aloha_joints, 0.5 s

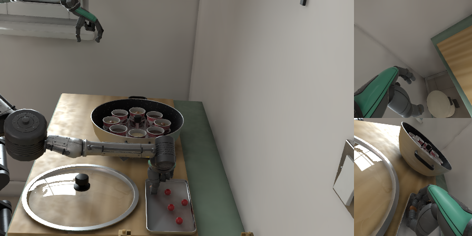R joints 56 57 -44 55 107 -82 -86, 532 -424 12, 2 5 -100, 31 95 5, 2, tips 18 34 106, 19 57 108, 6 44 70, -9 40 62, -21 39 56. L joints 81 88 -60 107 81 -67 21, 504 416 214, 0 0 -100, -100 1 0, 62, tips 15 -8 125, 24 -86 126, 7 -85 125, -10 -41 66, -21 -39 59. Torso joints 237. Base. Camera 147 -1441 744, 36 83 -42, 93 -35 9
[1.407, 1.527, -1.053, 1.870, 1.407, -1.178, 0.359, 0.64, 0.015, -0.008, 0.125, 0.024, -0.086, 0.126, 0.007, -0.085, 0.125, -0.010, -0.041, 0.066, -0.021, -0.039, 0.059, 0.983, 0.997, -0.760, 0.967, 1.870, -1.424, -1.505, 0.02, 0.018, 0.034, 0.106, 0.019, 0.057, 0.108, 0.006, 0.044, 0.070, -0.009, 0.040, 0.062, -0.021, 0.039, 0.056, 0.237, 0.000, 0.000, 0.000]

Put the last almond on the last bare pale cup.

[1.407, 1.529, -1.053, 1.871, 1.408, -1.178, 0.359, 0.64, 0.015, -0.009, 0.125, 0.024, -0.086, 0.126, 0.007, -0.084, 0.126, -0.010, -0.041, 0.065, -0.022, -0.039, 0.059, 0.998, 1.047, -0.736, 1.058, 1.873, -1.441, -1.408, 0.00, 0.018, 0.036, 0.105, 0.019, 0.053, 0.106, 0.006, 0.044, 0.065, -0.010, 0.041, 0.058, -0.021, 0.040, 0.053, 0.237, 0.000, 0.000, 0.000]
